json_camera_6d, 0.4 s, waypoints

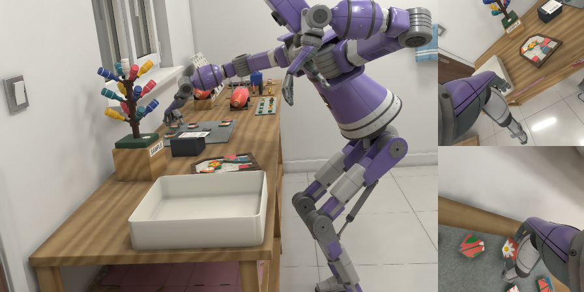R -215 -90 2404, 19 96 22, -83 4 56, 25, tips 17 19 107, 17 73 108, 6 44 70, -10 40 62. L 268 -157 1467, 39 91 11, 92 -38 -14, 96, tips 15 12 123, 21 -106 124, 4 -106 125, -12 -107 122. Base. Camera 560, -11 -96 -27
{"right": {"position": [-0.215, -0.090, 2.404], "rotation": [-0.528, 0.286, -0.799, -0.828, 0.035, 0.560], "gripper": 0.025, "thumb": [0.017, 0.019, 0.107], "index": [0.017, 0.073, 0.108], "middle": [0.006, 0.044, 0.070], "ring": [-0.010, 0.040, 0.062]}, "left": {"position": [0.268, -0.157, 1.467], "rotation": [0.089, -0.154, 0.984, 0.916, -0.376, -0.142], "gripper": 0.096, "thumb": [0.015, 0.012, 0.123], "index": [0.021, -0.106, 0.124], "middle": [0.004, -0.106, 0.125], "ring": [-0.012, -0.107, 0.122]}, "base": [0.000, 0.000, 0.000]}

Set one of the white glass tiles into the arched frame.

{"right": {"position": [-0.207, -0.116, 2.355], "rotation": [-0.420, 0.292, -0.859, -0.887, 0.069, 0.457], "gripper": 0.010, "thumb": [0.016, 0.029, 0.104], "index": [0.018, 0.065, 0.105], "middle": [0.006, 0.044, 0.066], "ring": [-0.010, 0.041, 0.058]}, "left": {"position": [0.268, -0.157, 1.467], "rotation": [0.089, -0.154, 0.984, 0.916, -0.376, -0.142], "gripper": 0.096, "thumb": [0.015, 0.012, 0.123], "index": [0.021, -0.106, 0.124], "middle": [0.004, -0.106, 0.125], "ring": [-0.012, -0.107, 0.122]}, "base": [0.000, 0.000, 0.000]}
